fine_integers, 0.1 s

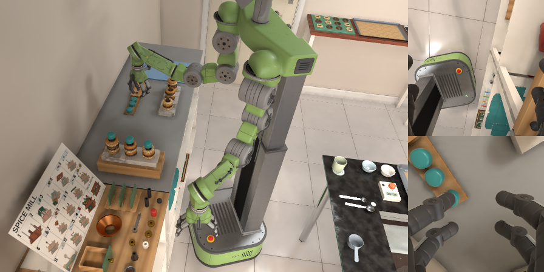R 468 -400 154, 0 0 -100, -64 77 0, 41, tips 19 -29 147, 18 29 147, -18 29 147, -18 -29 146. L 351 459 119, 0 0 -100, 97 -23 0, 126, tips 18 74 147, 18 -74 147, -18 -74 147, -18 74 147. Base. Camera 577 1130 1311, -22 -68 -70, -97 25 7
46799,-40028,15372,10721,-29505,53,4145,1863,-2876,14672,1842,2869,14675,-1842,2900,14667,-1842,-2867,14635,35090,45903,11944,24610,19509,-73,12610,1842,7400,14657,1842,-7408,14654,-1842,-7408,14654,-1842,7408,14653,0,0,0

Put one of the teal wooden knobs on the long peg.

46779,-40128,15356,10727,-29520,23,4174,1863,-2857,14601,1842,2905,14682,-1842,2935,14674,-1842,-2902,14642,35040,45804,12012,24627,19519,-36,12610,1842,7401,14657,1842,-7408,14653,-1842,-7408,14653,-1842,7408,14653,1813,2514,-2
